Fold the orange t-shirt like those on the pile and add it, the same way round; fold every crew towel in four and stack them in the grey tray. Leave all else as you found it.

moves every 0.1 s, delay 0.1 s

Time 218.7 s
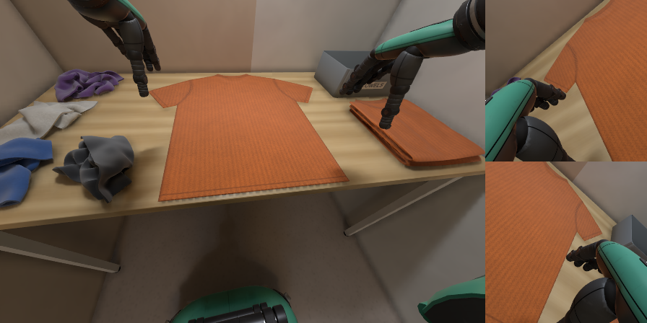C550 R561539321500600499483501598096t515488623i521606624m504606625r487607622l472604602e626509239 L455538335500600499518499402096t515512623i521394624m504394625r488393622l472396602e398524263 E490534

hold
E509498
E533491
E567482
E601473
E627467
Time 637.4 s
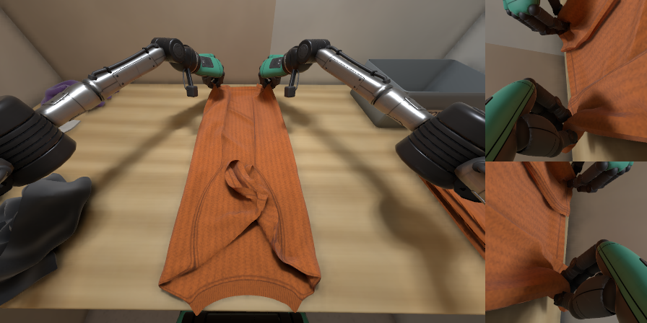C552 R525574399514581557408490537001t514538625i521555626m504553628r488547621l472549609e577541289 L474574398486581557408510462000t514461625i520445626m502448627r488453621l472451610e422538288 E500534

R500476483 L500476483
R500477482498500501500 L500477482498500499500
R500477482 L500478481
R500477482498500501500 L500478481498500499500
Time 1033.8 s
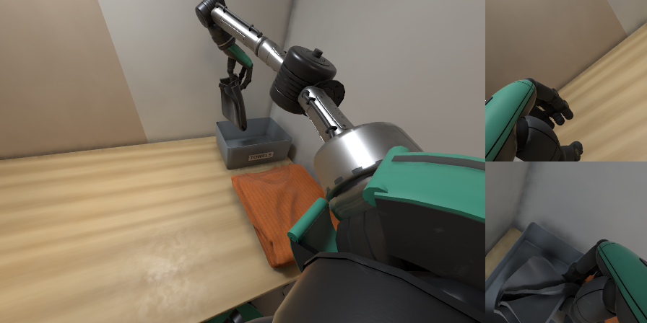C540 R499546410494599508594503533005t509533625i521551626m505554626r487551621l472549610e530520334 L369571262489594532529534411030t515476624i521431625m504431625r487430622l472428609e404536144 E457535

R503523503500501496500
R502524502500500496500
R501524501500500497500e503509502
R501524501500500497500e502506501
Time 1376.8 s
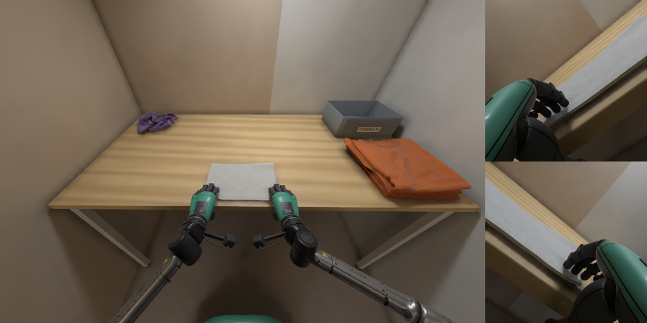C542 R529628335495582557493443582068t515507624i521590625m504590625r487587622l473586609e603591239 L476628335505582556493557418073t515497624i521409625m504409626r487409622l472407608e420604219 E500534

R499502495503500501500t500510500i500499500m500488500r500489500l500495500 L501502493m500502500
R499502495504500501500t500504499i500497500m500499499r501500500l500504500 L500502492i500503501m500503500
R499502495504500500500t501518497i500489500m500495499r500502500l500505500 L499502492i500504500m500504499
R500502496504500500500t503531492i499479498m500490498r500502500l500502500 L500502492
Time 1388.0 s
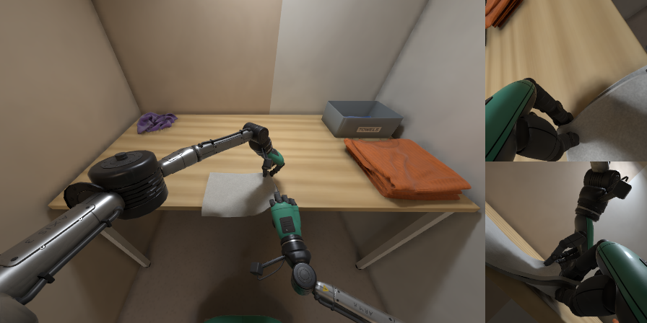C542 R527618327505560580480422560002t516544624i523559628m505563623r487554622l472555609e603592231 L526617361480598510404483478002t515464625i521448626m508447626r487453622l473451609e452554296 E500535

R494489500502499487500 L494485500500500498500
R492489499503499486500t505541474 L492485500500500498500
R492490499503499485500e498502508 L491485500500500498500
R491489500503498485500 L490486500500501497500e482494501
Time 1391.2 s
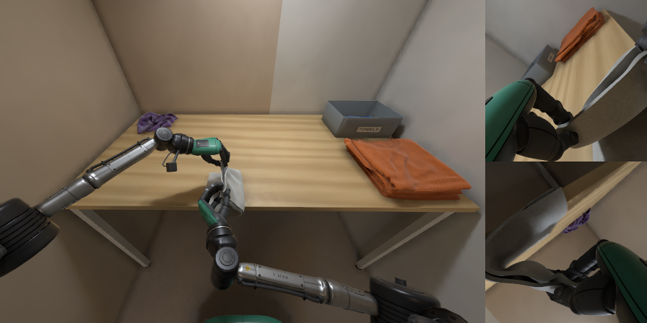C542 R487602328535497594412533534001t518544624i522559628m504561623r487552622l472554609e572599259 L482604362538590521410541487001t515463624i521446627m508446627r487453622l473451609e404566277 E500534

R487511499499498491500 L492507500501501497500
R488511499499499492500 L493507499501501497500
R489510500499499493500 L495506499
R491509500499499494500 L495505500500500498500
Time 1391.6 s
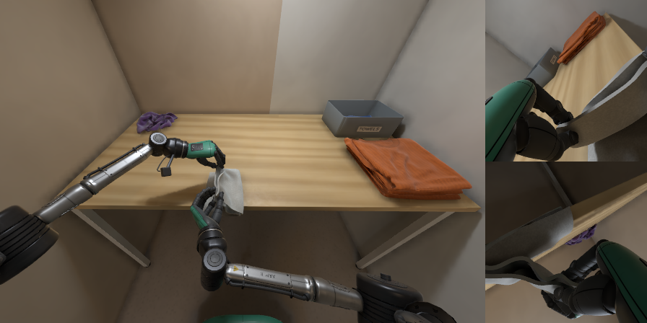C542 R482606328532493594416544532001t518544624i522560628m504561623r487552622l472554609e567599260 L479606361542588522411545488001t515463624i521446627m508446627r487453622l473451609e404569275 E500535

R493508500500499495500 L496503501500500498500
R494506500500500496500 L497503500
R496504500500500497500 L498502499
R497502499 L498501499
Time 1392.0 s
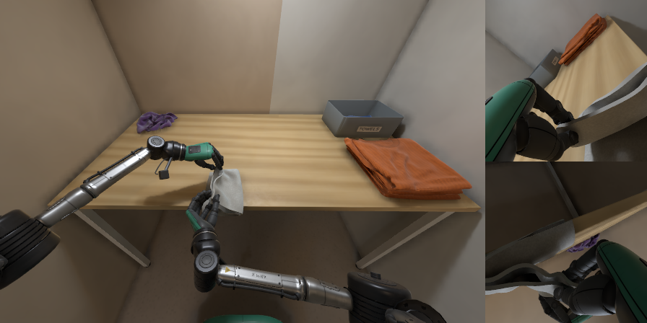C542 R478610328531491595420551531001t518544624i522560628m504561623r487552622l472554609e563600261 L477609361544587522413547488001t515462624i521446627m508446627r487453622l473451609e404570274 E500534

Ri496464483 L499501500500500499500
L500500500
R500500500
hold
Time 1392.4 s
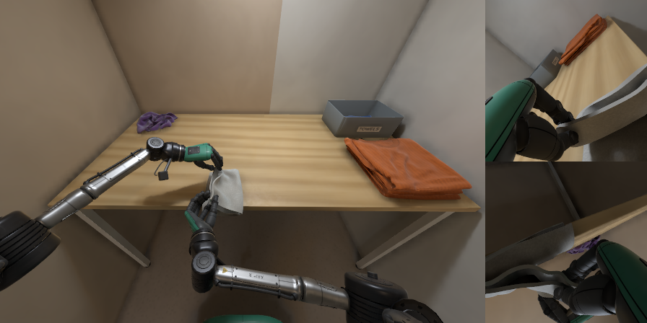C542 R477611328531490595421552531001t518544624i522560628m504561623r487552622l472554609e562600261 L477609361545587522413548488001t515462624i521446627m508446627r487453622l473451609e404571274 E500534

hold
R499501500500500499500e499497503 L499501500
R498502500500500498500 L498502500
R496504500500500497500 L497504500501501499500
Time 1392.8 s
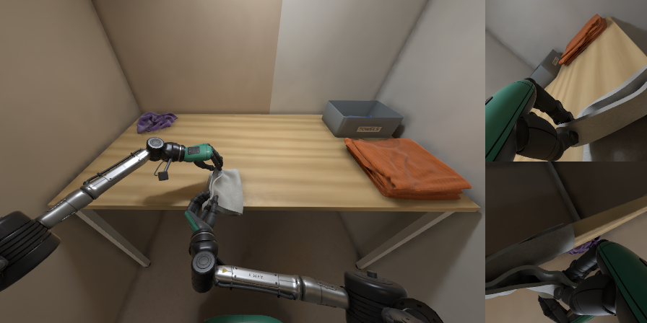C542 R477612328531490595421553531001t518544624i522560628m504561623r487552622l472554609e562600261 L477610361545587522413548488001t515462624i521446627m508446627r487453622l473451609e404571274 E500534

R495506500499500497500 L496506499501501498500
R495507500499500496500 L495507499
R495507500500500496500 L495508500500500498500
R495507500500500495500 L496508500500500498500
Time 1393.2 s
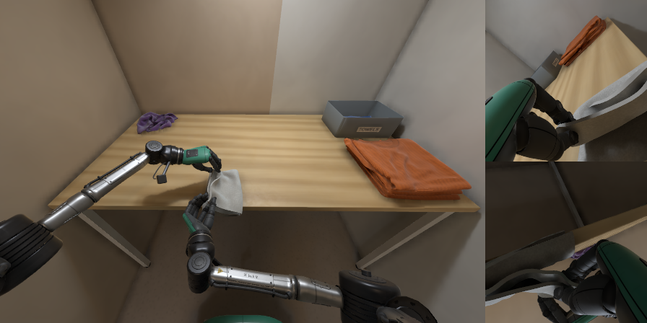C542 R475614328530490595423556531001t518544624i522560628m504561623r487552622l472554609e560599262 L475612361547586522414550489001t515462624i522446627m508446627r487453622l473451609e405572273 E500535

R496507500500500496500 L497508500501500498500
R497506500500500496500 L497508500501500498500
R497506499500500496500 L497508499500501498500
R498504499 L498506499500501498500
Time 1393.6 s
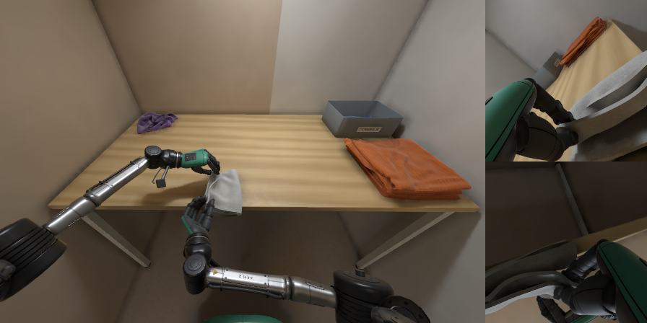C542 R473617328530487595427561531001t518544624i522560628m504561623r487552622l472554609e557599262 L474615361549584523416553490001t515462624i522446627m508446627r487453622l473451609e406574273 E500535

R499503500500499498500 L499504500
hold
hold
L500500500
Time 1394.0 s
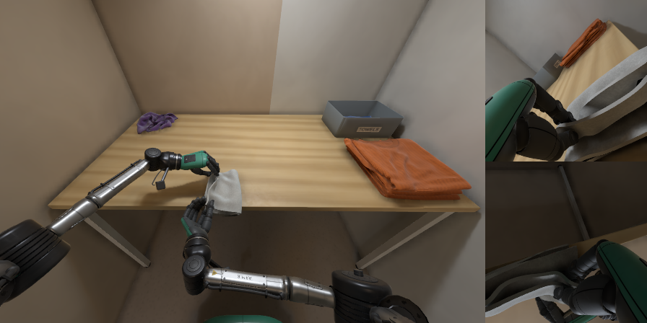C542 R473618328529486595429563531001t518544624i522560628m504561623r487552622l472554609e556599262 L473617361551583523416554490001t515462624i522446627m508446627r487453622l473451609e407575273 E500534

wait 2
R501499499t503542474
Rt501532482i497472488m501497499r500503500l500503500
R501498499t498507495i499490496m501502501r500509500l500509500
R501498498t497486499i499506498m500505502r500514500l500512500
R501498497t496482500i499507497m500505502r500512500l500509500
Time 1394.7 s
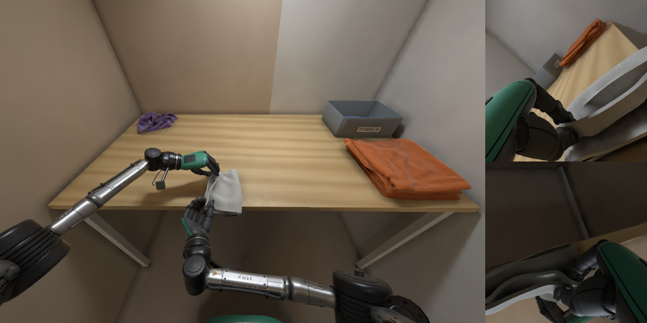C542 R473618328529486595429563531002t519544624i522561628m504561623r487555621l472557609e557599262 L473617361551583523416554490001t515462624i522446627m508446627r487453622l473451609e407575273 E500534

R501498497t497482500i499508497m500504501l500507500
R500498497t499491501i500504499
R500498496t500498500i500501500
R499498494t500502501i500499501
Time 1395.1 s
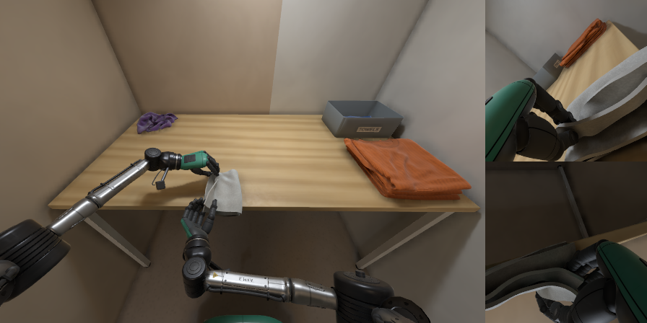C542 R473617326529486595429563531026t515525624i521567625m504567625r487567621l472568610e557600261 L473617361551583523416554490001t515462624i522446627m508446627r487453622l473451609e407575273 E500534

R499498493t500502500
R498499493
R498500492
R498500490
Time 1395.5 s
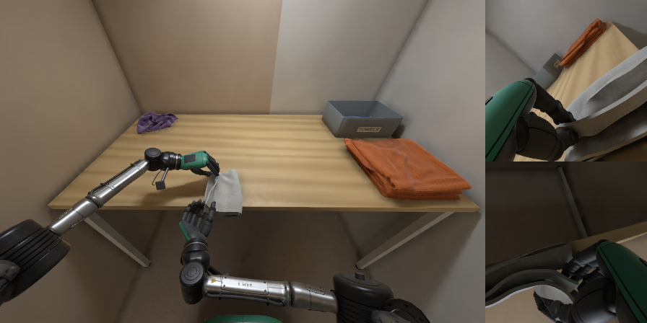C542 R473616324529486595429563531024t515527624i521567626m504567625r487567622l472569609e557600260 L473617361551583523416554490001t515462624i522446627m508446627r487453622l473451609e407575273 E500534

R498500489
R498499489
R499499489
R499500490500501500500
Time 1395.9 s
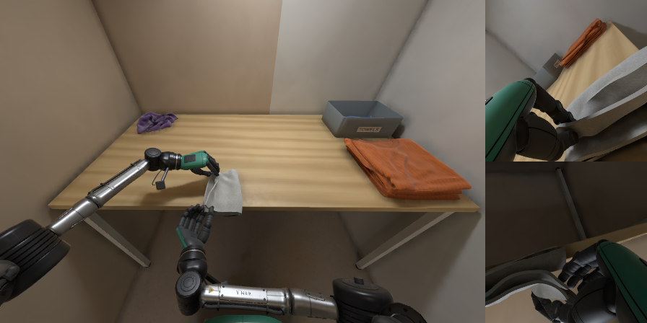C542 R472616320529486595429563531024t515527624i521566625m504567625r487567622l472569609e556601259 L473617361551583523416554490001t515462624i522446627m508446627r487453622l473451609e407575273 E500534

R500500490
R500500492
R500500494
R500500497
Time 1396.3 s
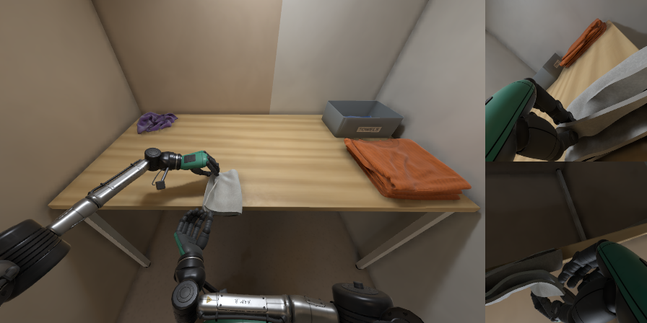C542 R472616316529486595429563531024t515527624i521566625m504567625r487567622l472569609e556602257 L473617361551583523416554490001t515462624i522446627m508446627r487453622l473451609e407575273 E500534

hold
hold
Rt500497500i500503500m500503500r500503500l500503500 L499500500t506458476i497529486r500499500
R500499500500500501500t500491500i500509500m500508500r500509500l500509500 L498500500t504469485i498519492m497509494r499494500l498495501
R501499499500500503500t500486500i500514500m500513500r500513500l501512500 L497499499t501493496i499499499m496494498r500487500l498486501
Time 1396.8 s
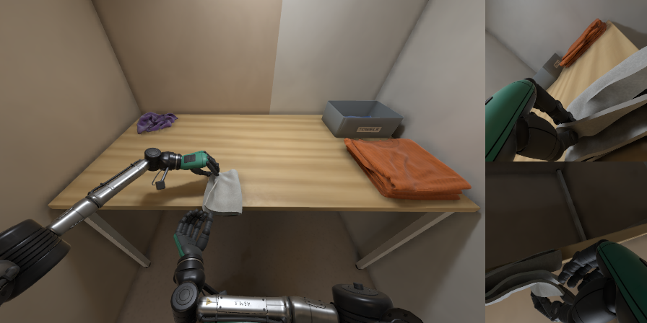C542 R472616315529486595429563531025t515527624i521567626m504567625r487568622l472570610e556602257 L473617361551583523416554490001t515462624i522446627m508446627r487453622l473451609e407575273 E500534

R501500499500500505500t500483500i500517500m500516500r500517500l500517500 L497499499t500511500i500492498m498486499r500477502l500480500
R502500498500500507500t500482500i500517500m500518500r500516500l500514499 L496499500t501515500i501484499m498487498r500483500l501484499
R502500498500501508500t500486500i500513500m500514500r500513500l500509498 L495499500t501517501i501485498m498489499r501491499l501492499
R502500498501501510500m500508500l500506498 L494498499t500508501i500491500m499496500r500497498l500496499
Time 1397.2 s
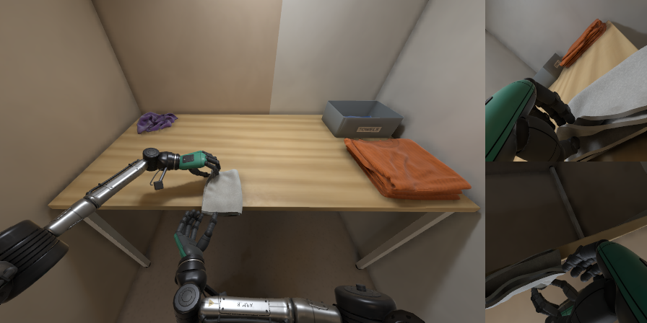C542 R473616314530489595424557531068t515506624i521589626m504589625r487588622l472590609e557602256 L471617361551583522416554490024t515472624i521434626m505432625r487432623l472431610e406575272 E500534

R502499497501501512500 L494497499t500501500i500499499
R503500497501501513500e507501499 L494497499t500498500i500502500m501501500r500499500
R503500497501501515500 L495497499m500501500
R503500497501501517500 L494496499
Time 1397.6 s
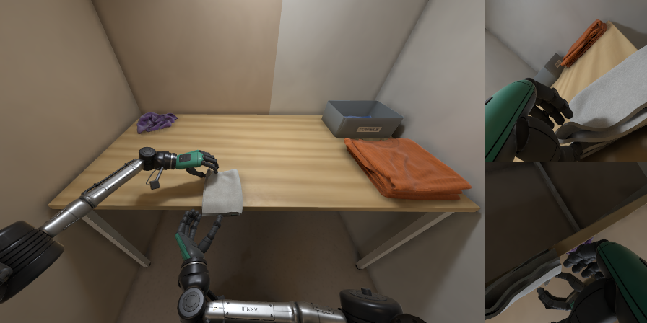C542 R474616313534494594416543533078t515500624i521593626m504593625r487593622l472594607e559603255 L469616361551583523416554490031t515476624i521430625m504430625r487430621l472428609e405575272 E500534

R503500496501502518500 L493495499
R504500497501502518500 L493493499
R504501497501501518500 L494492499
R504500498501501519500 L495490499
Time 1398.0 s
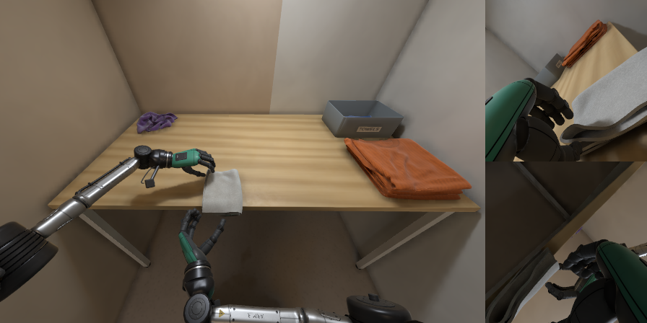C542 R475617312536501593409523535078t515500624i521593626m504593625r487593622l472595607e562604252 L467614360551583523416554490030t515476624i521431625m504430625r488430622l472428609e403574271 E500535

R504501498500502519500 L496490499e494493499
R504501498500502519500 L497492500
R504502498500502519500 L499495500500500501500
R504503498500502519500 L501497500499500502500
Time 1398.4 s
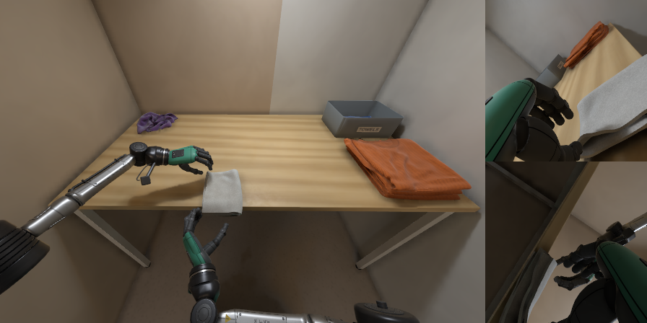C542 R477618311536512592407495537078t515500624i521593626m504593625r487593622l472595607e565604250 L465610360551583523416554490030t515476624i521431625m504430625r488430622l472428609e401572271 E500535

R504503499500502519500e503501498 L502495500499500503500
R504503499500502519500e503500499 L502493500499500504500
R504503499500502519500 L502492500499500505500
R504503498500502519500 L503490500498500505500
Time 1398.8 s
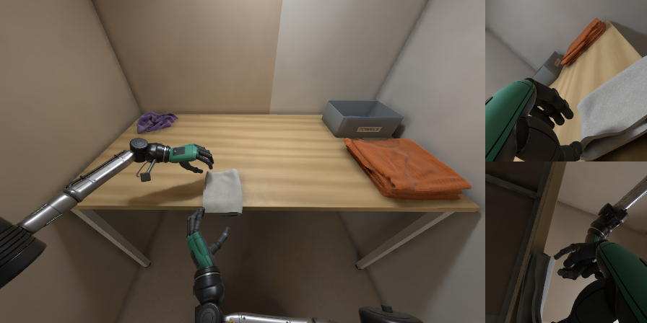C542 R478619311535521591412473540078t515500624i521593626m504593625r487593622l472595607e567605248 L465609360547586521414550490030t515476624i521431625m504430625r488430622l472428609e401570271 E500534

R504503499500503518500 L504491500497500506500
R504503499500503518500 L505490500498500507500
R504504499500502519500 L506491499498500508500
R504504500500502519500 L506493499498500508500
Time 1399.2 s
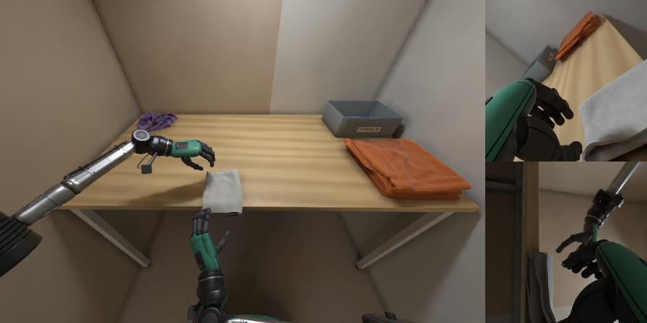C542 R479621310531530590424451543078t515500624i521593626m504593625r487593622l472595607e567605246 L466605360540590519410542488030t515476624i521431625m504430625r488430622l472428609e400567273 E500534

R504503501500502519500 L506494499497500507500
R503502501499502519500 L506496499497500507500
R503503501499501519500 L507498499498501507500
R504503502499501519500 L508498499498501507500
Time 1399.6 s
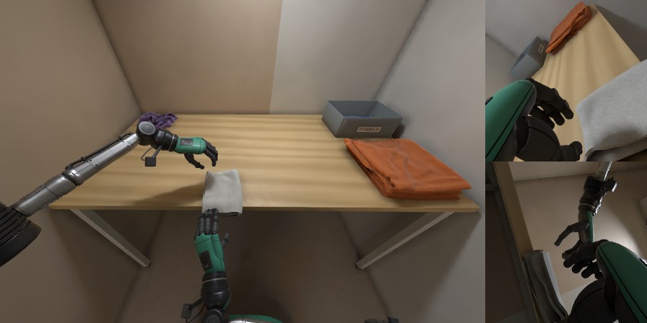C542 R481623311524539589441433545078t515500624i521593626m504593625r487593622l472595607e568606244 L468603360530594515406532487030t515476624i521431625m504430625r488430622l472428609e400563275 E500534

R504503503499502519500e501500501 L508499498498501507500
R504503503499502519500 L509499497498501507500
R503503503499501518500 L509500496498501508500
R503503503499501517500 L510499495498501508500
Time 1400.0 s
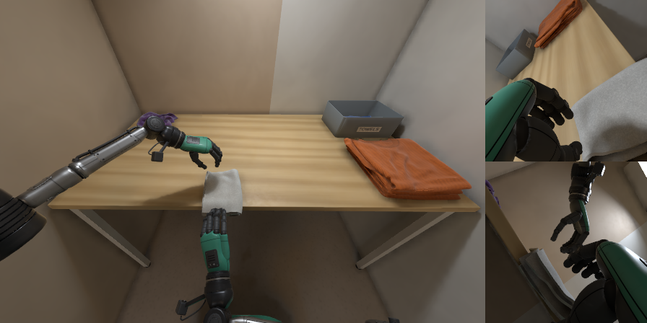C542 R482624312513546588465419547078t515500624i521593626m504593625r487593622l472595607e568606244 L472603359519597512403520488030t515476624i521431625m504430625r488430622l472428609e402560278 E500534

R503502504499502516500 L511500495498501507500
R502502503499502514500 L511501495498501507500e506492508
R502502503499501512500 L511501495498501507500
R502502503500501511500 L510500495498501506500
